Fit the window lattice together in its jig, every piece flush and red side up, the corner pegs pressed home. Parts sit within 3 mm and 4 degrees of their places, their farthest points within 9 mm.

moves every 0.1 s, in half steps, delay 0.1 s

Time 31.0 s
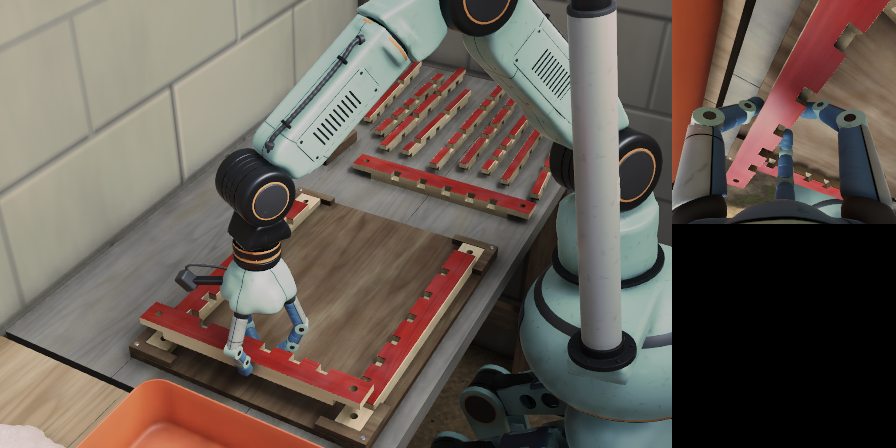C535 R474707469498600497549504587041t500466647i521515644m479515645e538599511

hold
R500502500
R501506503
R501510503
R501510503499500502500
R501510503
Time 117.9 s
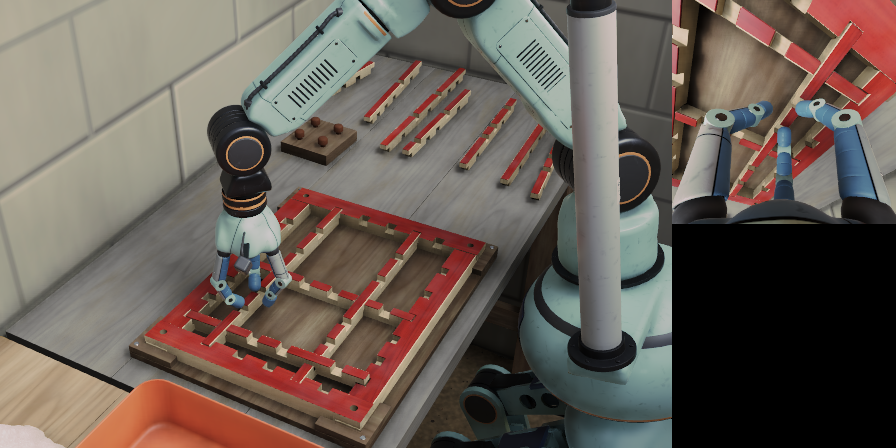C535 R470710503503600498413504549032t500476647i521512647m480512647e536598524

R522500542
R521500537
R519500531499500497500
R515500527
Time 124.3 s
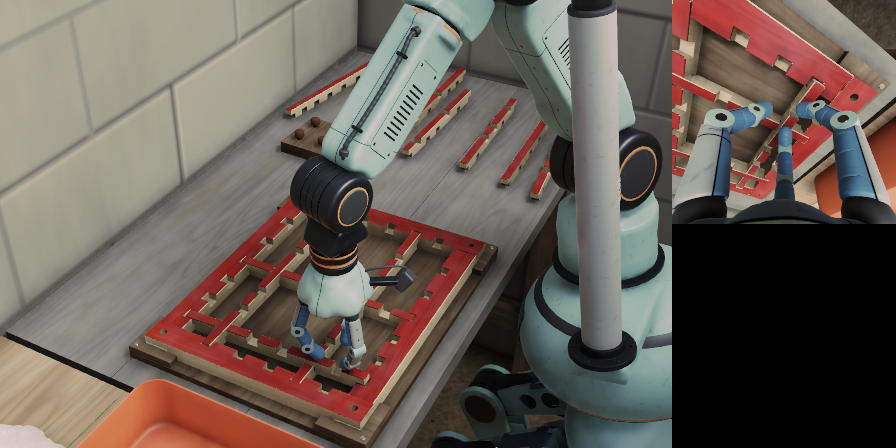C535 R499709472503600503451505413032t500476647i519514647m480514648e548591513

R503520504
R500524500i505500502m500499499
R500528500m500498499
R500530500i505500503
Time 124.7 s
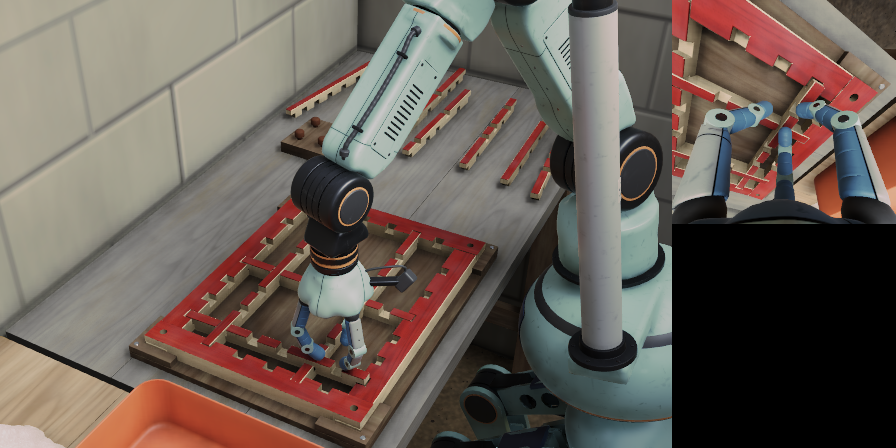C535 R499709471503600503451504413032t500476647i519513646m479513647e548591513

Ri505501504
Ri505502504
hold
Ri506503505
R503524504
R501512503503500499500i507503505
R500498500500500500500
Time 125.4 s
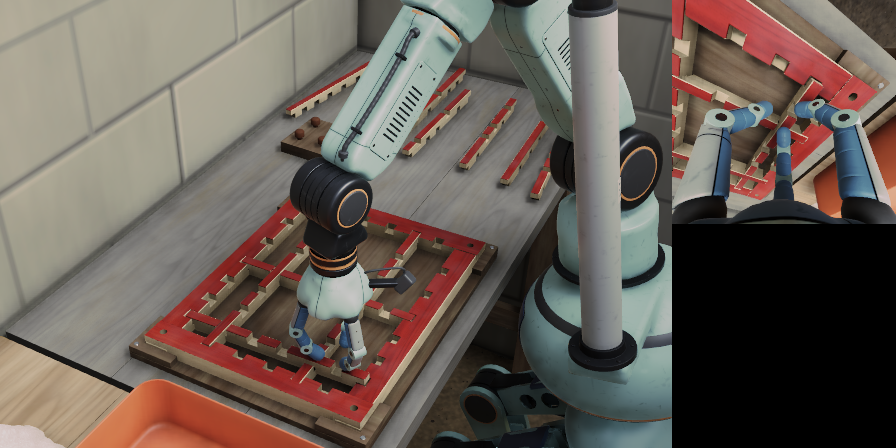C535 R499709471503600502451504413031t500476647i519511646m479512646e548591513

R494494499
R489494496i507504503
R481498494503500502500m500499500
R475500495i498500498
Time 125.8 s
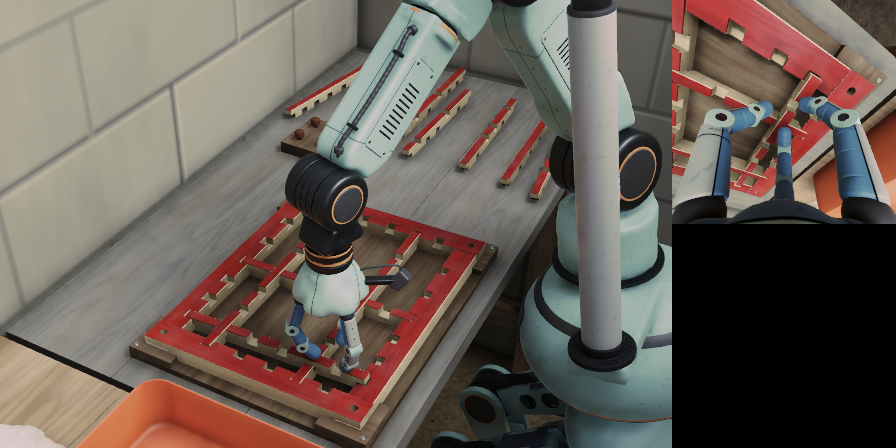C535 R498708471503600502450503413035t500476647i525513650m479513647e548591513

R477500496503500499500i495498497
R481502496i495498497
R489508496
R496514500i498499499
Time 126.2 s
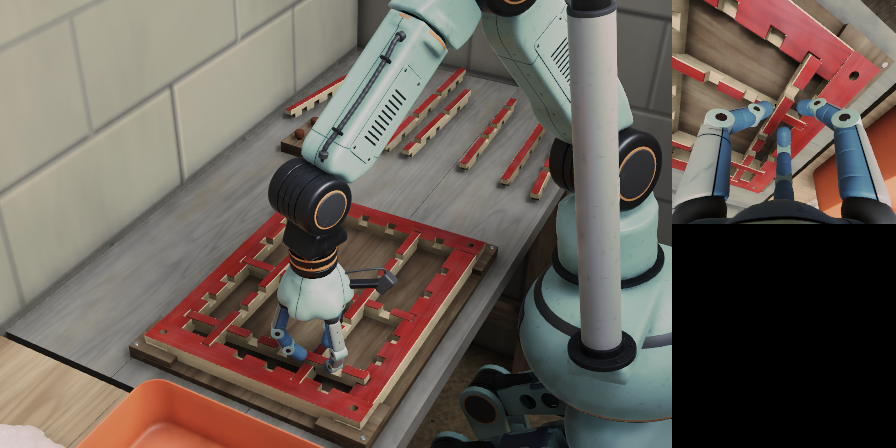C535 R493708470504600504450505413033t500477647i522513647m479512647e545593511

R500514500
R500510500
R500506500
hold
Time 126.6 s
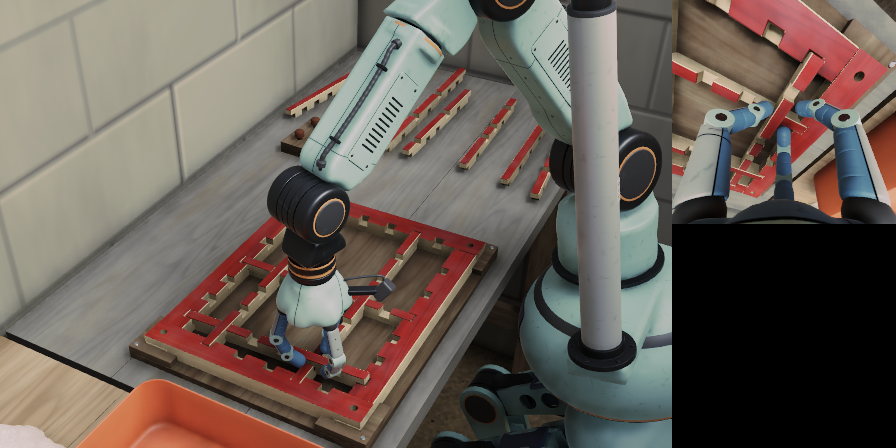C535 R492711470503600504451505413032t500477647i521512647m479512647e544594510

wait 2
Rt500505500i495497500m505497500
hold
Rt500505500i495497500m505497500
Rt500503499i496498498m504498498
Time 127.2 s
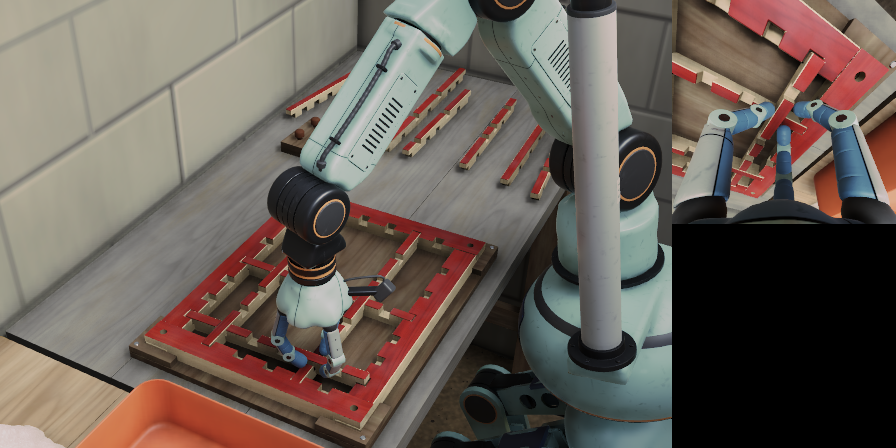C535 R493711470503600504450505413025t500480647i518510647m482510647e544594510

Rt500506497i493496496m508496496
Ri493496496
Rt500505498
Ri497497499
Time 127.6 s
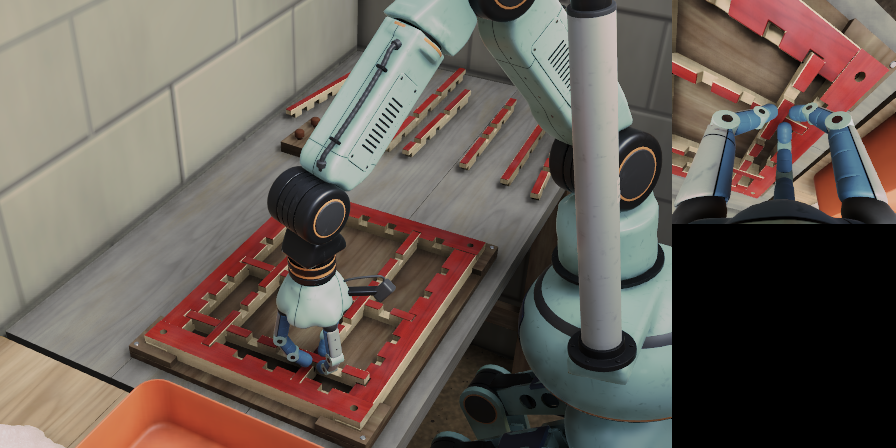C535 R493711470503600504450505413014t500483645i512508644m488508645e544594510

Rm502497499
Ri499497499m501497499
hold
Ri499497499
hold
R501502503
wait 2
Rt500505498i498496499m501495499
Ri498495498
R503502504m502495498
Rt500505498
R503502506i496496498m503496498
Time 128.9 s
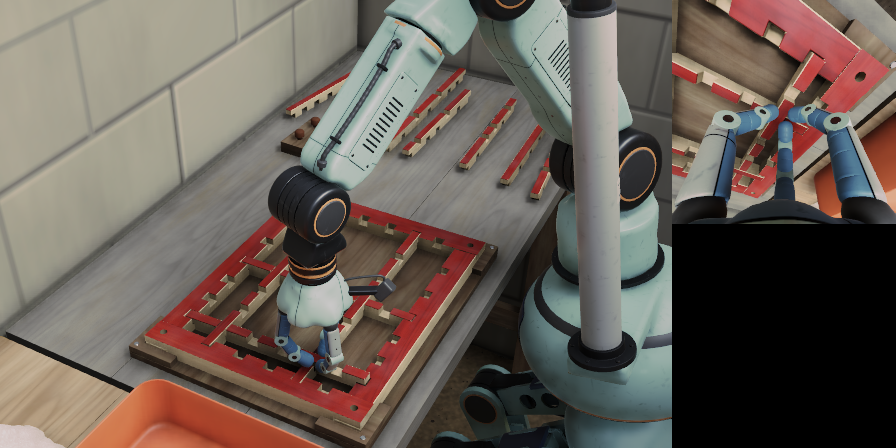C535 R493711470503600504450505413012t500484645i511508644m490508645e544594510

hold
R503500504
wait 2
R503502504
R503504504
R503506504
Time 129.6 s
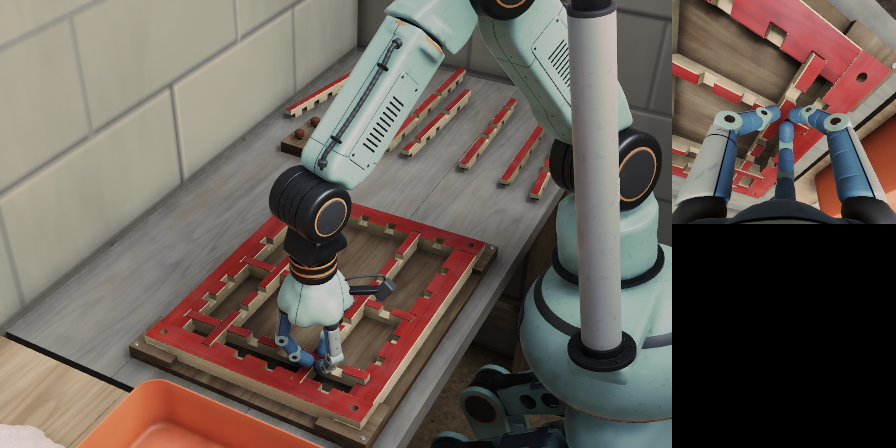C535 R493711470503600504450505413012t500486645i510509645m490509645e544594511

R503506504
R503506504
Ri498495498
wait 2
R500502500t500501500m501495499
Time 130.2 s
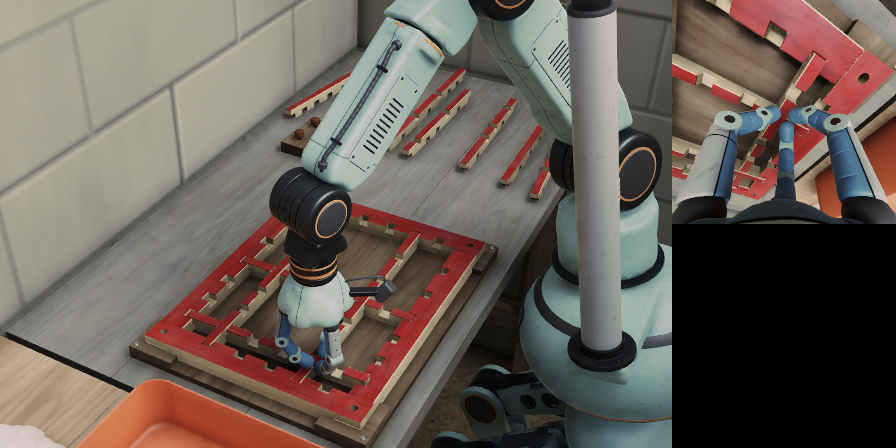C535 R493712470503600503450505413011t500487645i510509645m490510644e544594510

R499502497t500496501i504498500m497498500
R499498497t500492502i509501502m491501502
R500494500t500491501i511503502m489503502
R502486501t500493501i509504502m490504502
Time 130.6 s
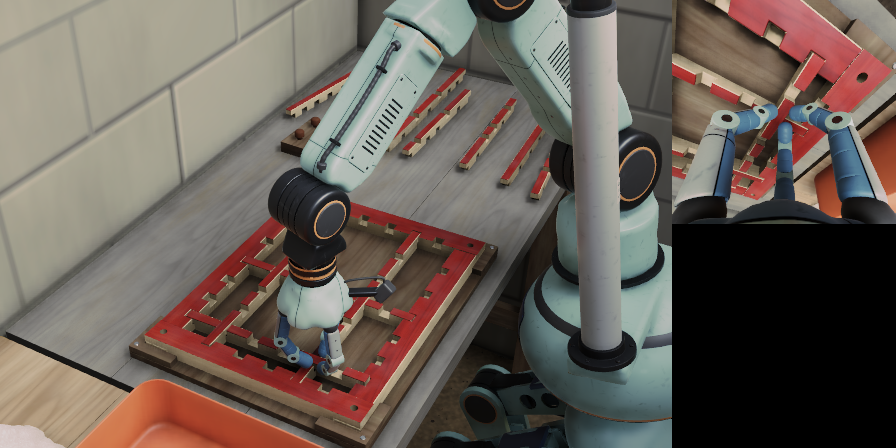C535 R493711470503600504450505413019t500481646i515509645m486509645e544594510

R506482501i505502501m495502501
R517488503i502501500
R527496506
R527500506500498500500
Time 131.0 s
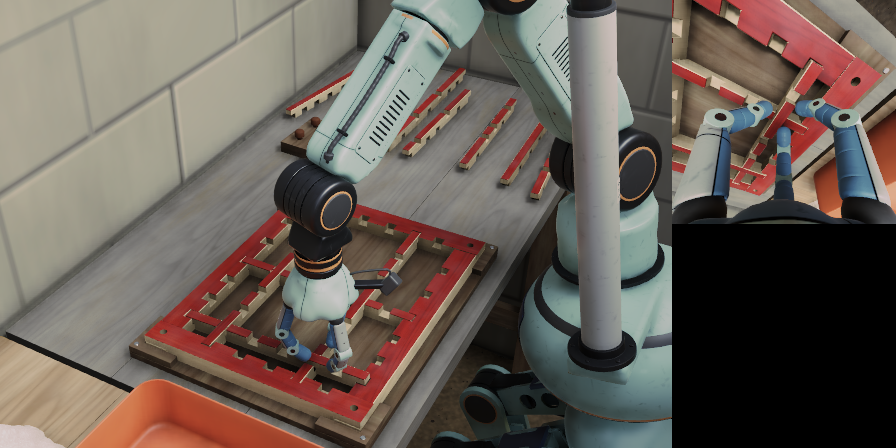C535 R495709470503600504451505413032t500476647i521512647m479512647e546592511

R522502506
R512508502
R504512500
R501514498
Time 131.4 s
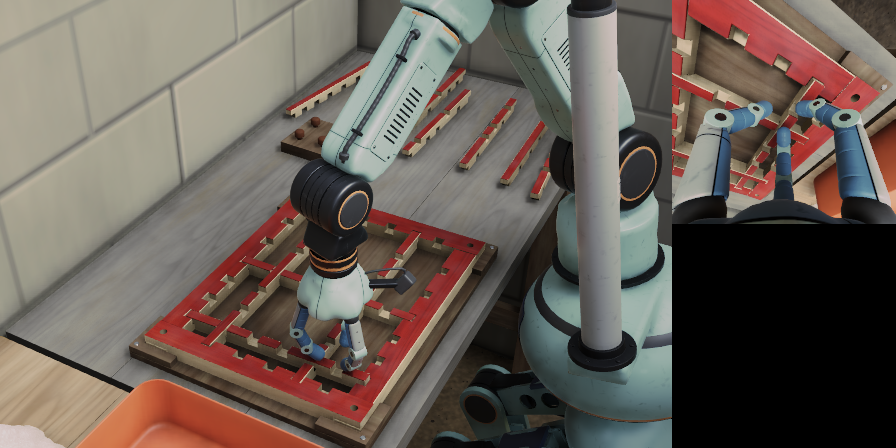C535 R499710471503600504451505413032t500476647i521512646m479512647e548591512

R500514500
R500512500m501500500
R500514500
Ri499500501m500501501
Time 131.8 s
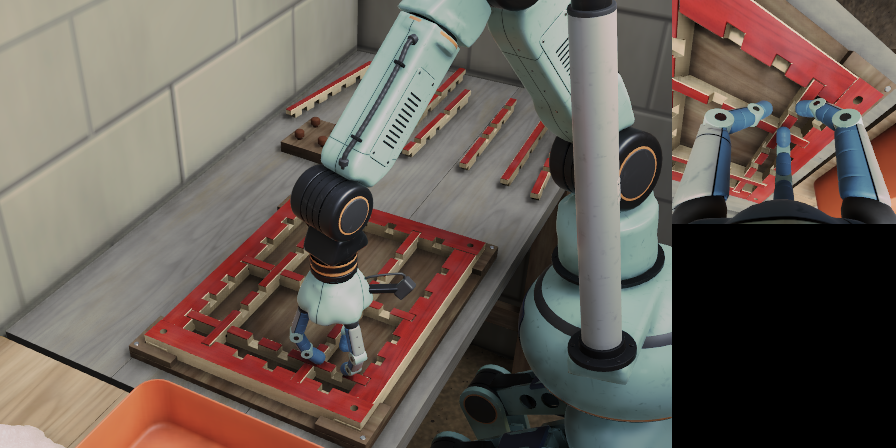C535 R499711471503600503451504413032t500476647i521511646m480511646e547591512

R502514501i499501501m500502501
hold
Rm500503502
R502510501
R502504501i499502501
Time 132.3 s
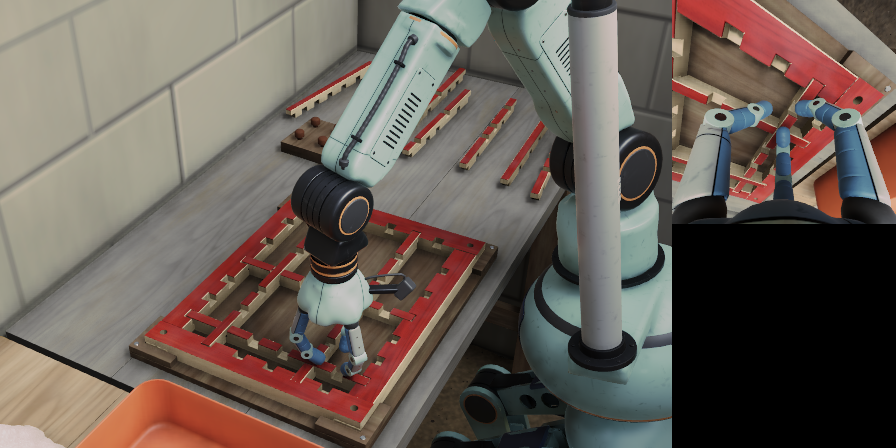C535 R499711471503600503451504413031t500476647i521511646m480510646e547592512

R502492501500500500500i499502501m499503502
R503472506500502500500m499503502
R510454519500504500500t500499500i501500500m499501500
R522460551500512500500m499499499
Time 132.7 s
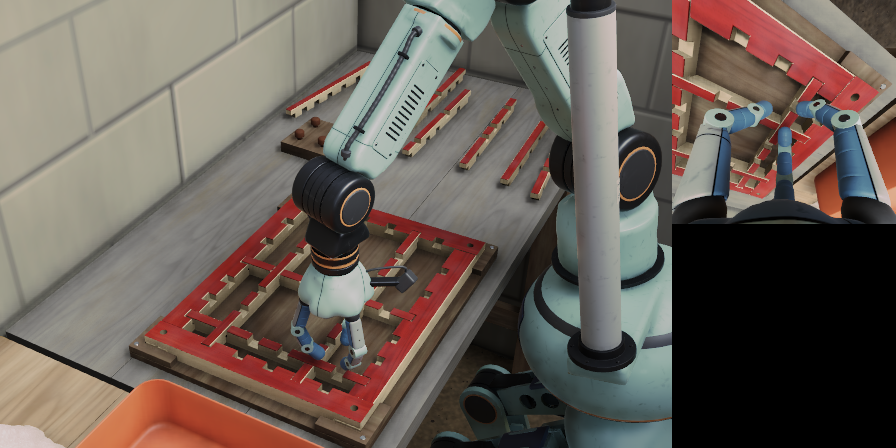C535 R499707472502600503450504413033t500476647i520513647m479514648e549590513

R536478580500520500500m500499499
R543492595500526500500
R545498601500528500500
R544500602500528500500
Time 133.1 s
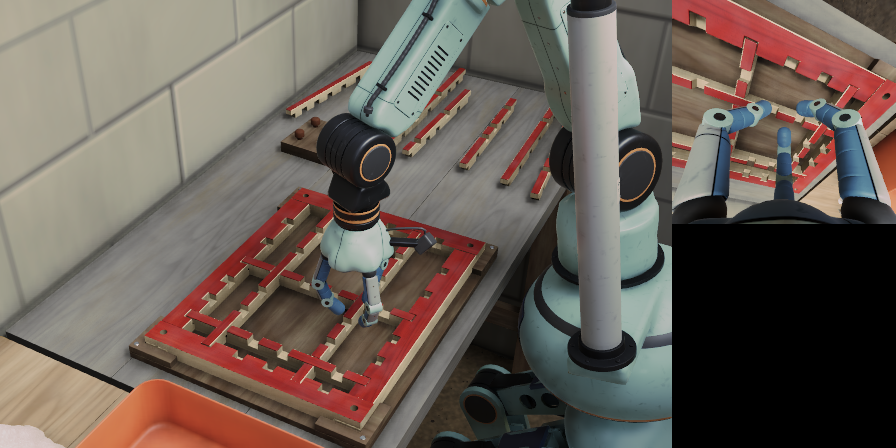C535 R508703489502600502437503422034t500475647i521513647m479513647e559584523

R544500602501528498500
R545500601503526499500
R545500601502526501500
R546500602500528500500
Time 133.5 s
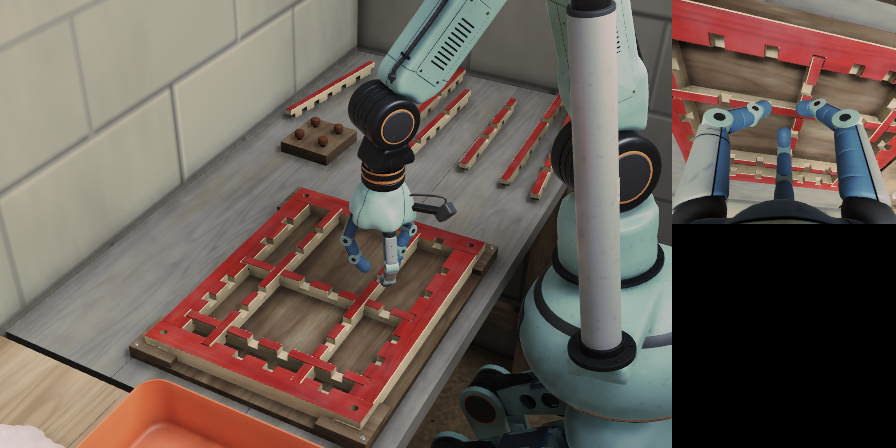C535 R517703511502600501423503436034t500475647i521513647m479513647e572580533

R546500602501528498500
R545500601503528499500
R544500602503528499500
R544500602503528499500
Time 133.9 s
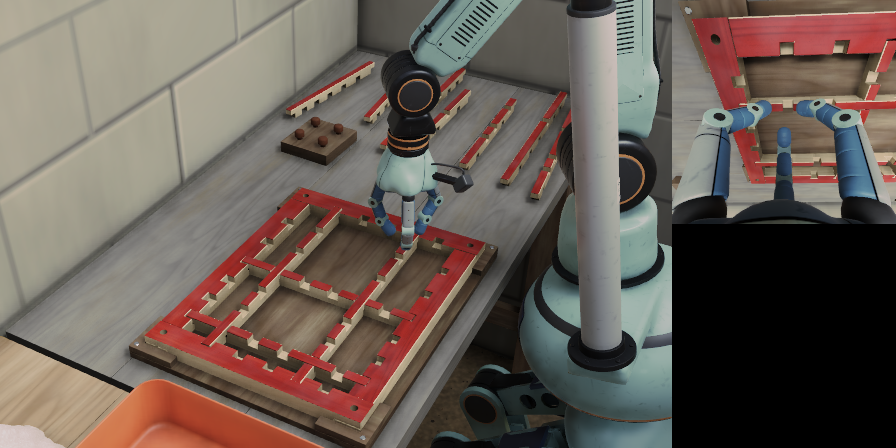C535 R528703533502600500411502454034t500475647i521513647m479513647e585577536

R544500602503526499500
R544500602503526499500
R545500603503528499500
R545500603503528499500
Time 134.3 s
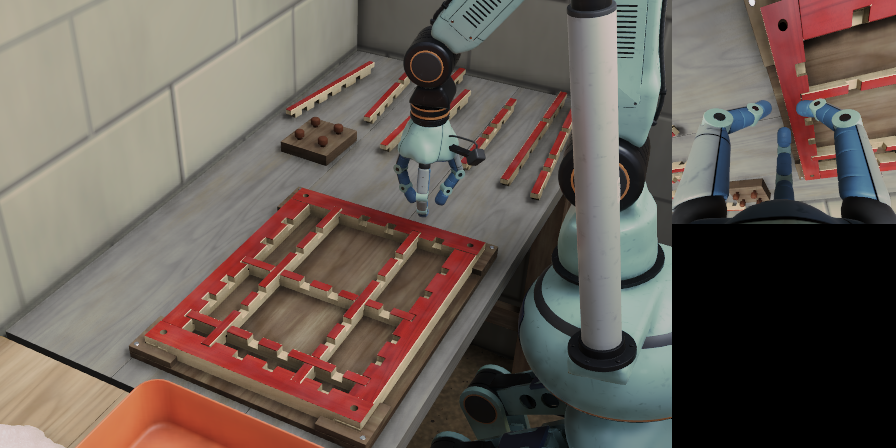C535 R538703554502600499404502473034t500475647i521513647m479513647e591576532

R545500603503526499500
R544500605503526499500
R545500603503528499500
R546500606503528499500
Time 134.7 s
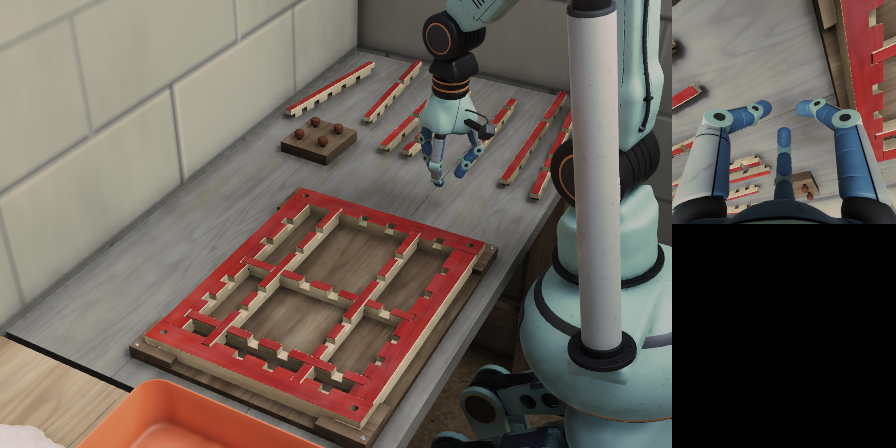C535 R548703576501600499400501493034t500475647i521513647m479513647e586577530

R544500605501526498500
R544500605501528498500
R545500603503528499500
R545500603503528499500
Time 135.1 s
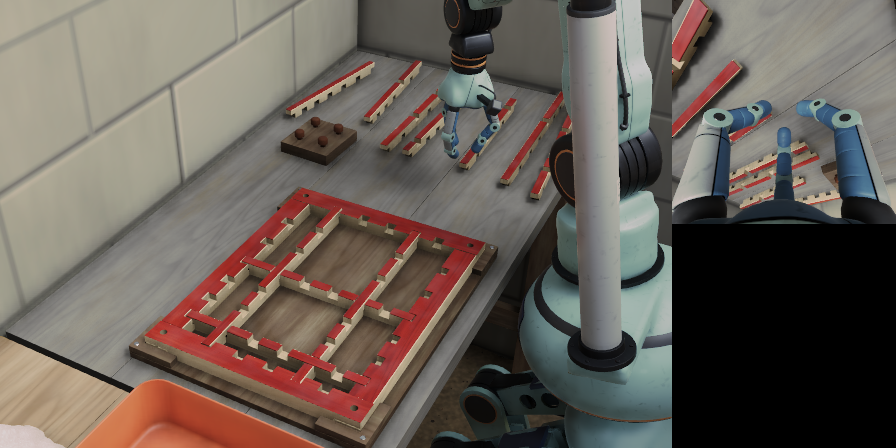C535 R558703598501600498401501515034t500475647i521513647m479513647e579579539

R547500604503526499500
R546500606501526498500
R544502602501528498500
R540508596503526499500
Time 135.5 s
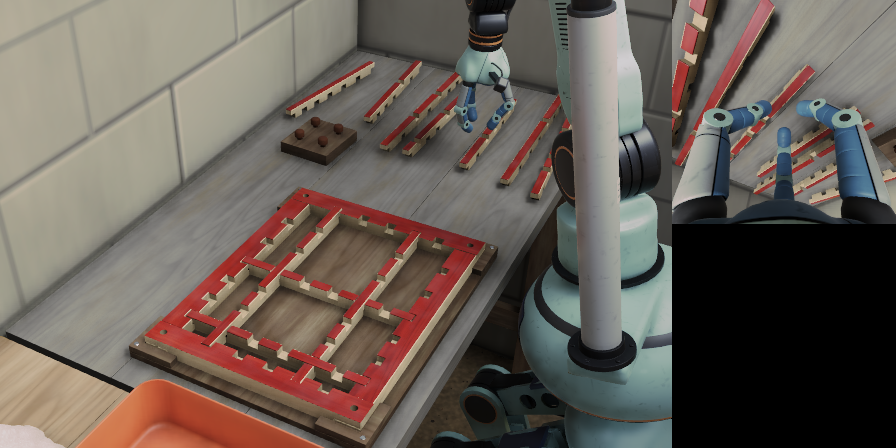C535 R568703619501600498406501534034t500475647i521513647m479513647e577582553

R535516584503522499500
R524530555501514498500
R510538526501508498500
R502530508
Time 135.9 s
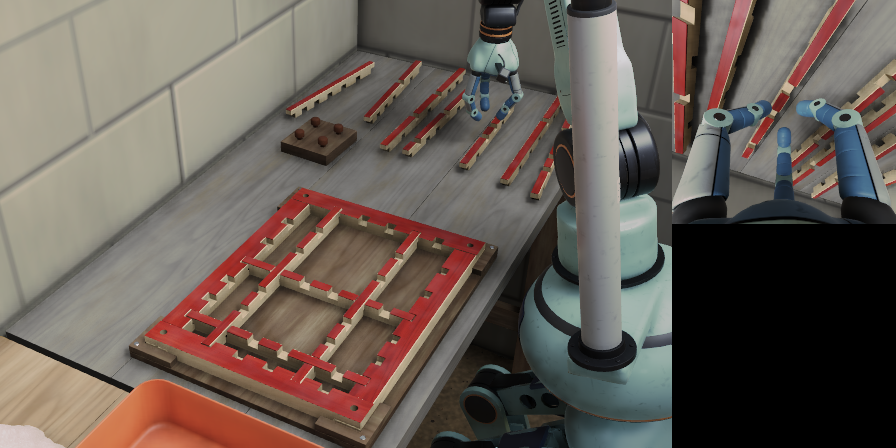C535 R575708634501600498412502547034t500475647i521513647m479513647e577588568

R500516500
R500508500502500501500
R500504500
R500502500
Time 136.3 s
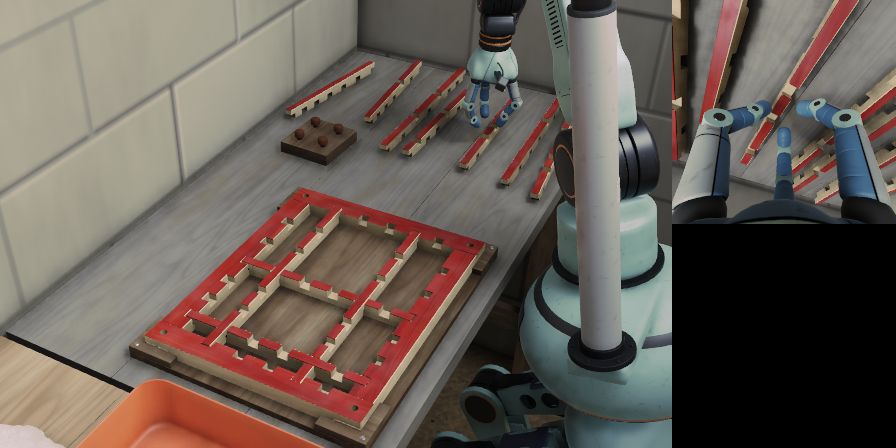C535 R575711635501600499412501548034t500475647i521513647m479513647e577590571

hold
hold
R500512500
R500522500
R500526500
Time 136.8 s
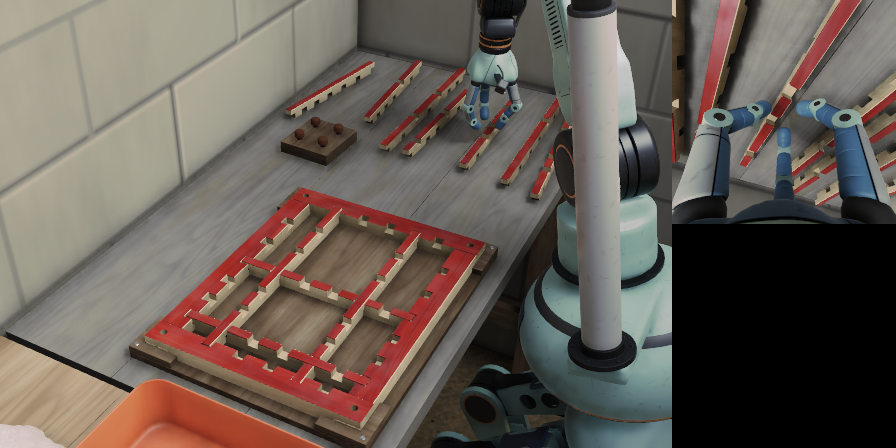C535 R575713634501600499412501548034t500475647i521513647m479513647e577590571

R500524500
R500522500
R500516500
R500508500
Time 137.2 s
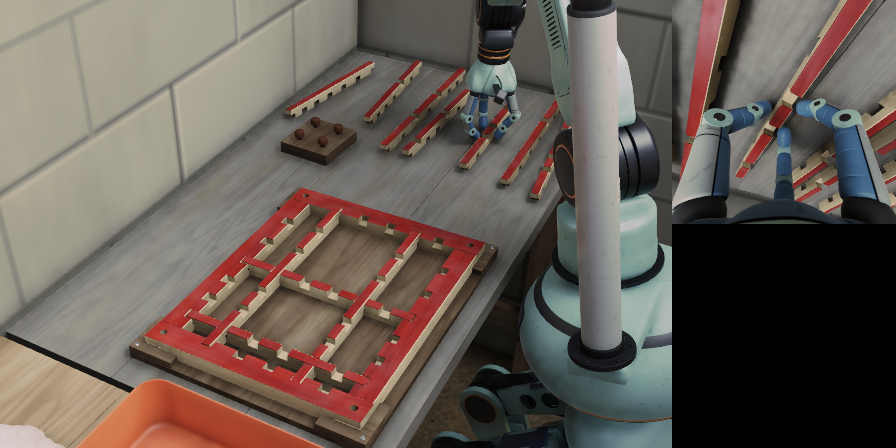C535 R575718634501600499412501548034t500475647i521513647m479513647e576592575

hold
hold
Rt500506500i494496500m506496500
Rt500504500i498498499m502498499
Rt500505498i493496497m507496497
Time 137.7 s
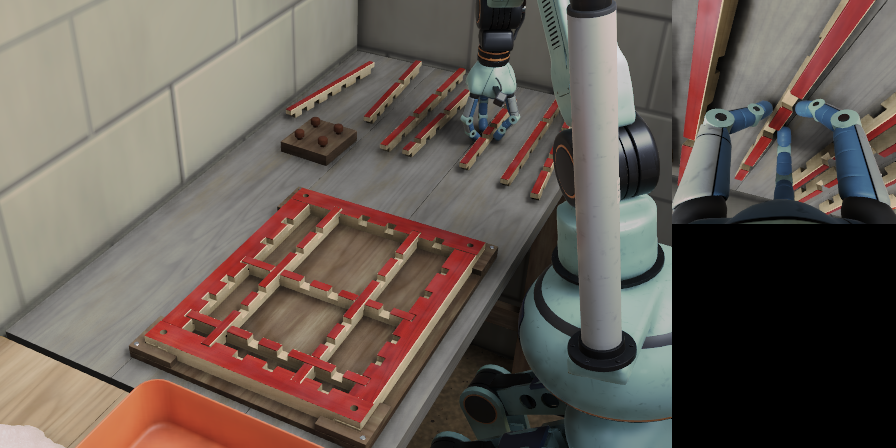C535 R575719634501600499412501548028t500478647i519511647m481511647e576592575

Rt500505500i495497500m505497500
Ri497498501m503498501
Rt500499500i501500500m499500500
Rt500503498i497498497m503497497
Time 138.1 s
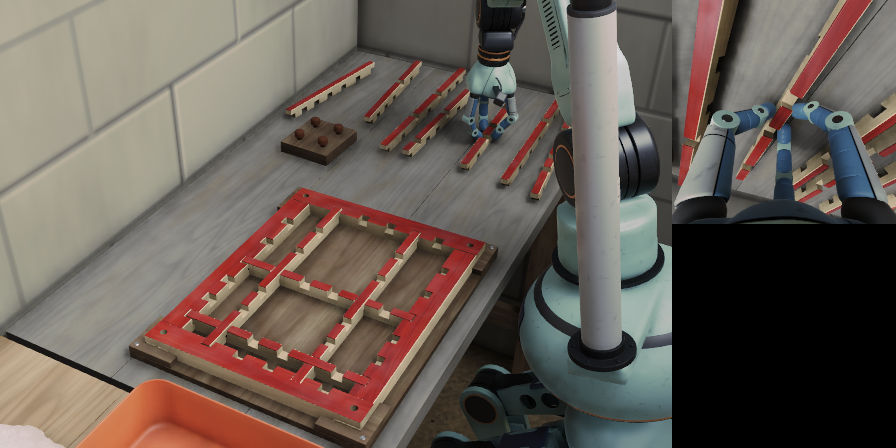C535 R575718634501600499412501548021t500481647i515509647m484509647e576592575

R500502500t500505497i494496496m506496496
Ri495497497
Rt500507497i496496498
Rm504496498
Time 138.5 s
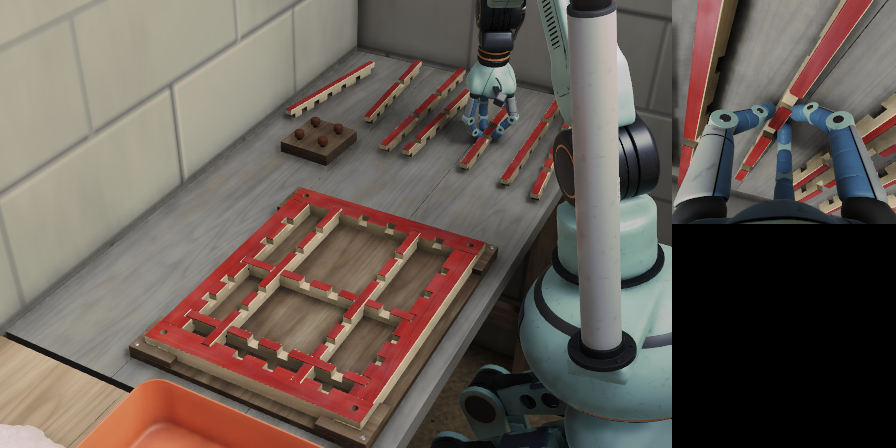C535 R575719634501600499412501548018t500481646i513509645m486509645e576592575

hold
hold
R500474500
R499444497
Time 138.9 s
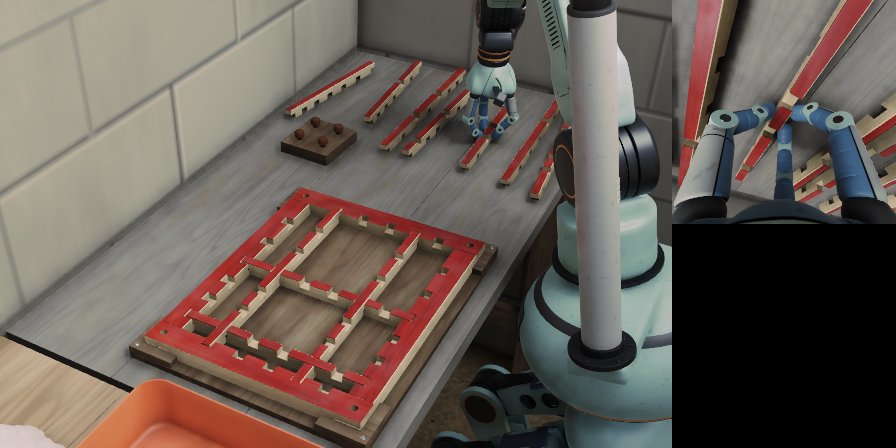C535 R575718634501600499412501548018t500481646i513508645m487509645e576592575

R492424486500506500500m503495498
R482422471500512500500
R467444452500522500500
R455472433498532499500t500506498i496497498m505497498
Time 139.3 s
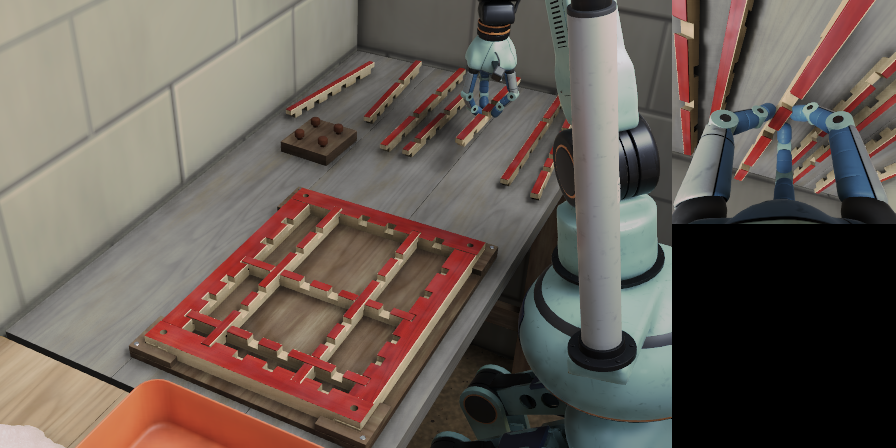C535 R572703630501600500416501554018t500481646i513508645m487508645e577586564

R450492426498536499500
R448498425497536501500
R448500425497536501500
R449500423497536501500
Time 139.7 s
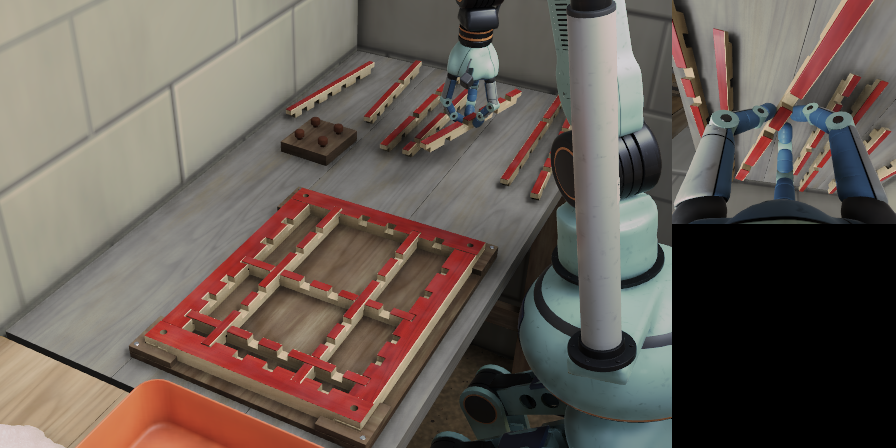C535 R561701614501600499433502574017t500482646i513509645m488509645e576582552

R447500422497536501500
R449500423497536501500i496496498m503495498
R449500423497538501500
R448500425497538501500
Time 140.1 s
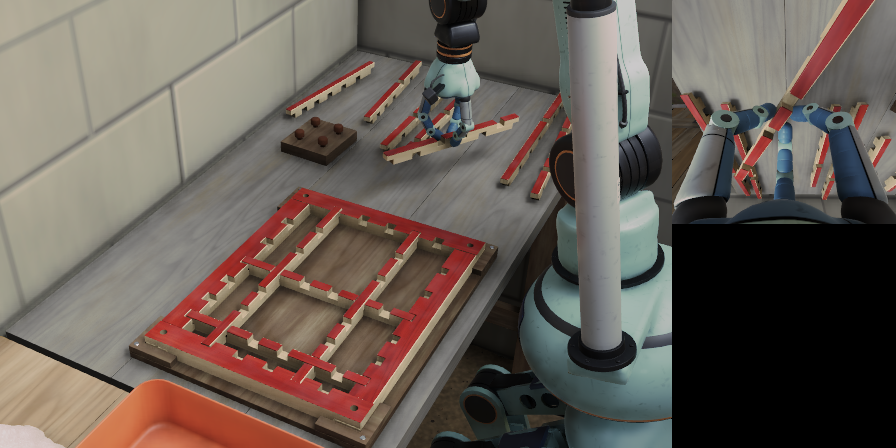C535 R550701598502600498455503589017t500481646i512509644m488509645e577579542

R448500425497536501500
R449500423497536501500
R446500424497536501500
R446500424497536501500
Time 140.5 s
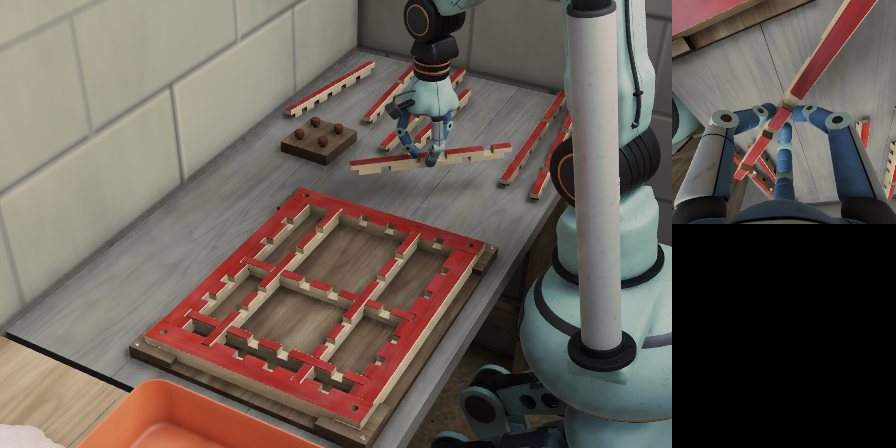C535 R540701583502600497478503597017t500481646i512509644m488508645e580578537

R446500424496538503500
R447500422496538503500m504497498
R447500422496536500500
R447500422496536500500
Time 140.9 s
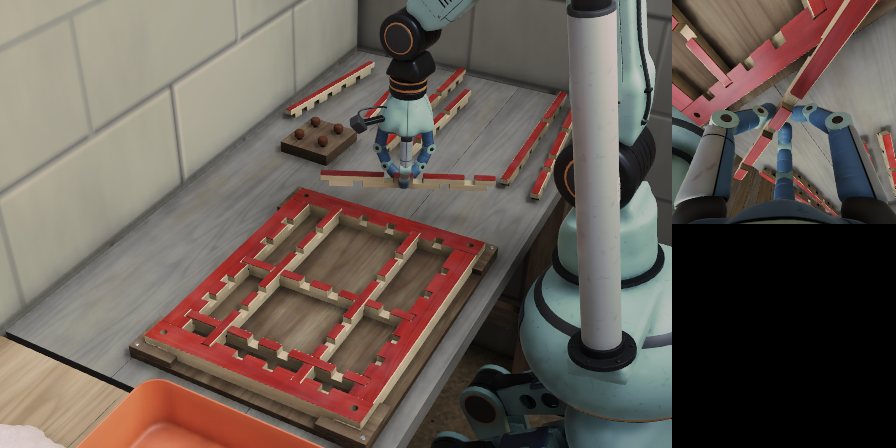C535 R527701565500600496509504600017t500481646i512509644m488509645e581578535

R448500425496536503500
R448500425496538503500
R450504426497536501500
R453508432497532501500
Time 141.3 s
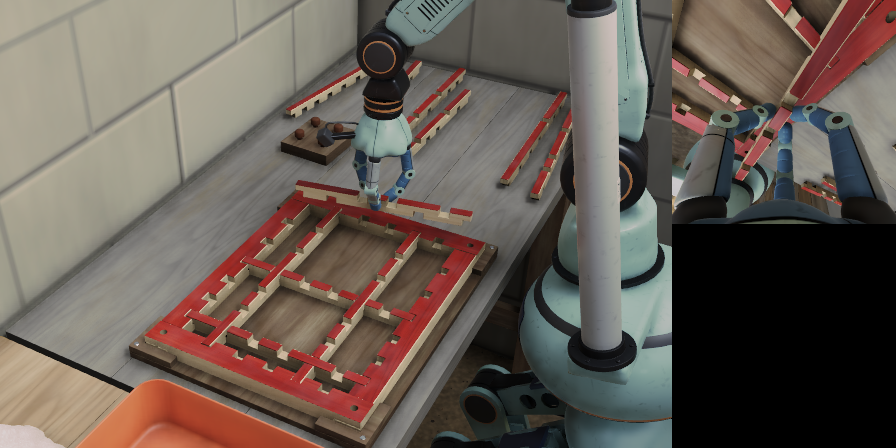C535 R516701549499600495536505593016t500481646i512509644m488509645e579578536

R465518453496524503500
R479528472497514501500
R491524488497506501500
R497516496
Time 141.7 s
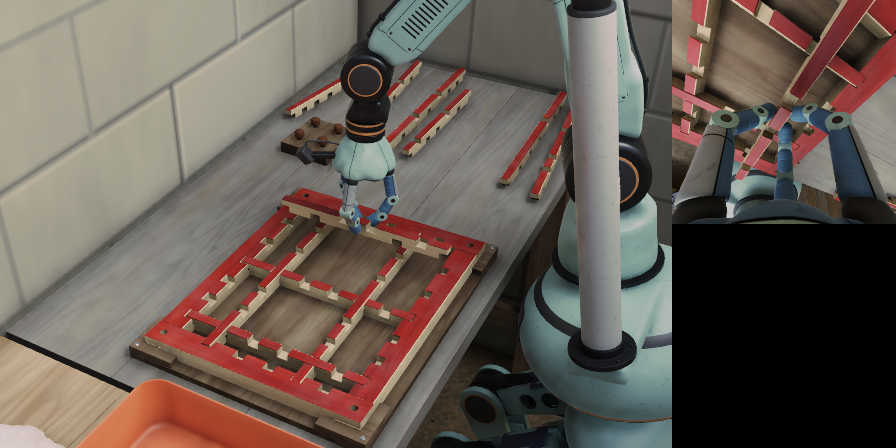C535 R510704540498600494549506587016t500481646i512509644m488509645e572580537

R500508500
R500504500
hold
hold
hold
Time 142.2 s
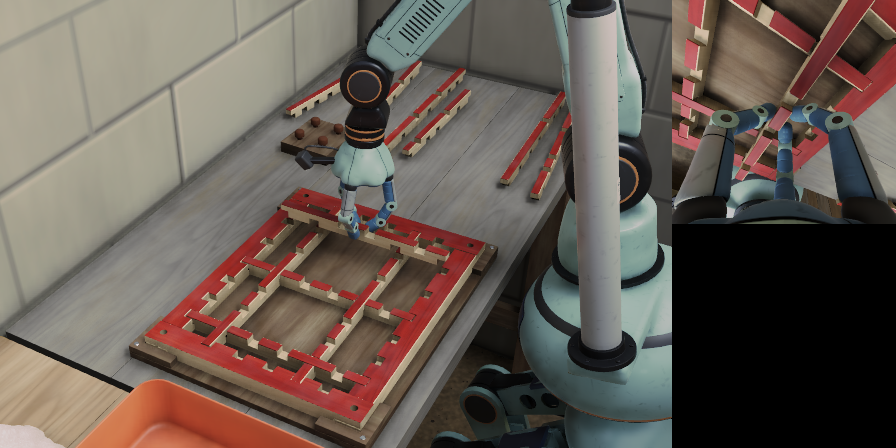C535 R510707539498600494549507587016t500481646i512509644m488509645e570580537

R500504500
R500508500
R502510501
R502510501
R499510502
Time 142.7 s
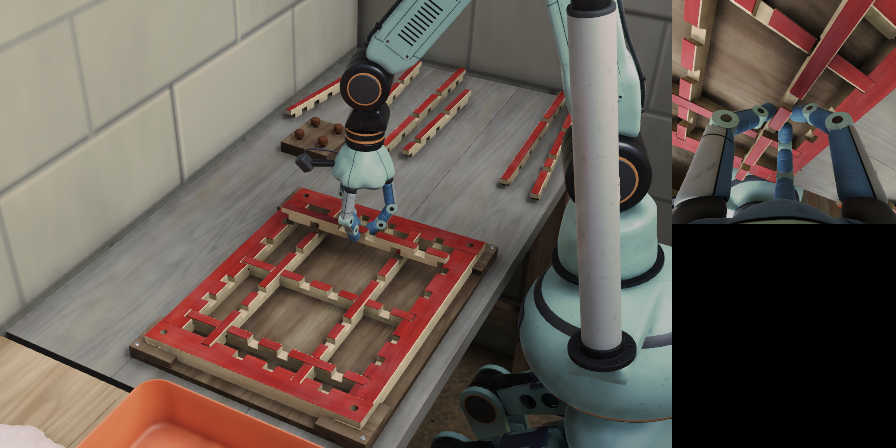C535 R510708539498600494549507587016t500481646i512509644m488509645e569581538

R499510502
R500510500
R500512500
R500512500
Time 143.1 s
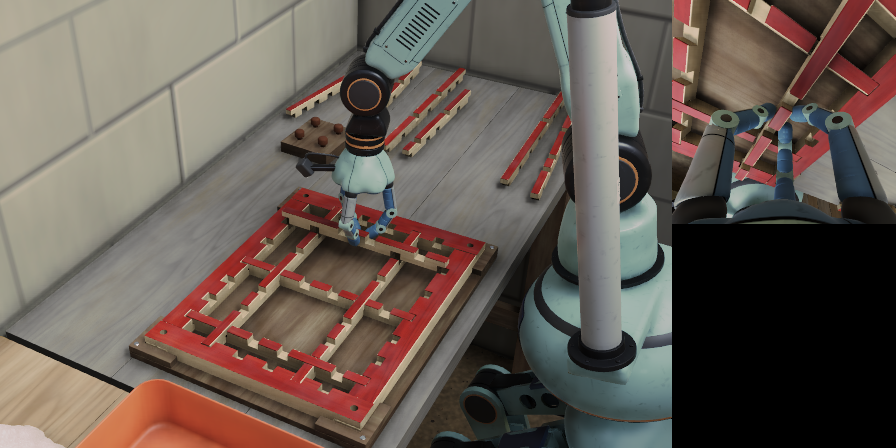C535 R510710540498600494549507587016t500481646i512509644m488509645e568581538

R500512500
R500512500m502496498
R500498500
hold
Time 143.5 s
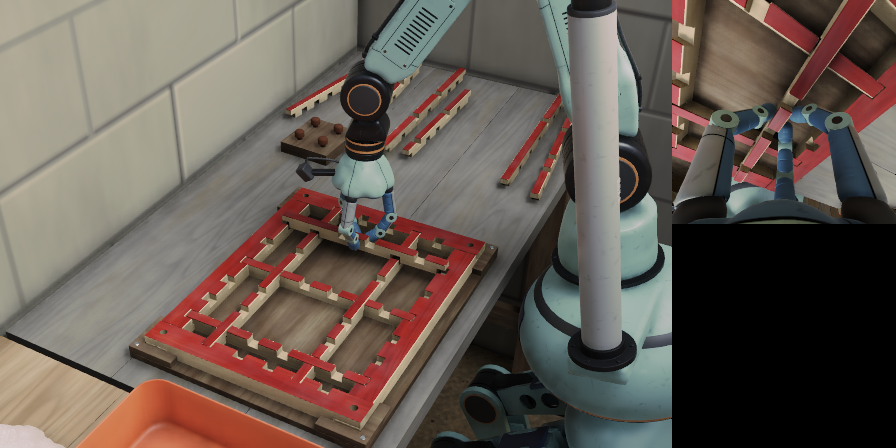C535 R510712540497600493549507587015t500482646i511508644m489508644e566582538

hold
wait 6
R500500500
R500502500501502498500
hold
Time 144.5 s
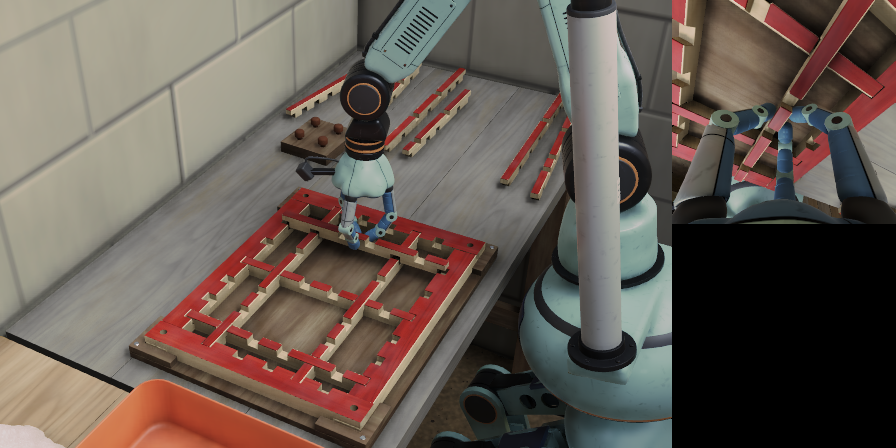C535 R510712540498600494549507587015t500481646i511508644m489509644e566582538

R502504501500500500500
R502508501
R500512500
R500500500
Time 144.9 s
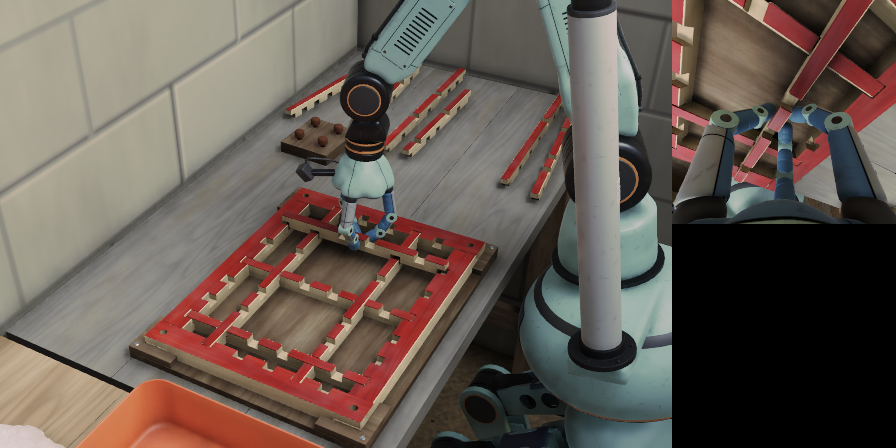C535 R510712540498600494550506587015t500481646i511508644m489508644e566582538

hold
hold
hold
hold
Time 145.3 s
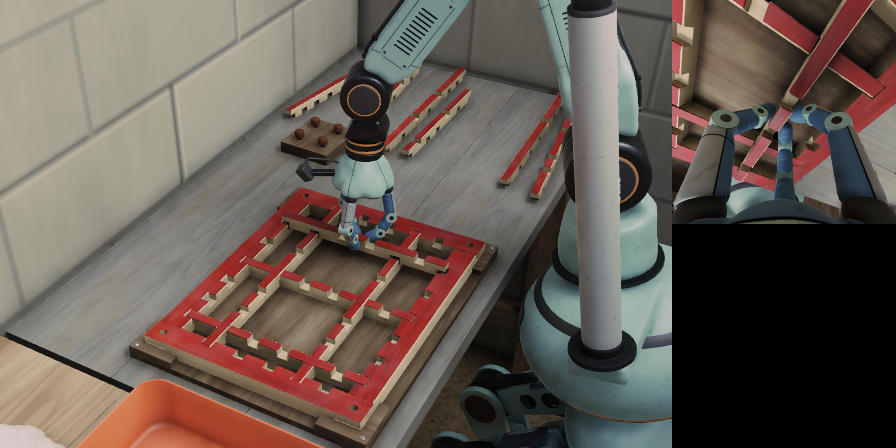C535 R510712540498600494550506587015t500481646i511508644m489508644e566582538

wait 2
R502498501
hold
R502502501
hold
R500502500
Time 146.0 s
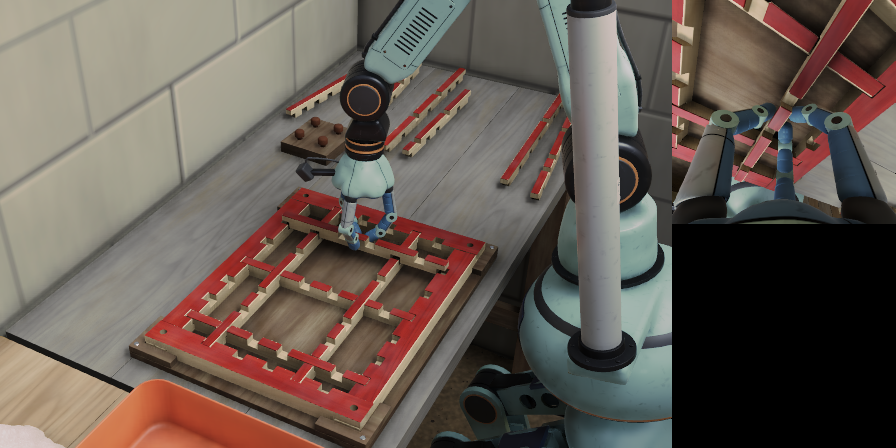C535 R510712540498600494550506587015t500481646i511508644m489508644e566582538

R499504497
R501508498
R500510500
R501512503
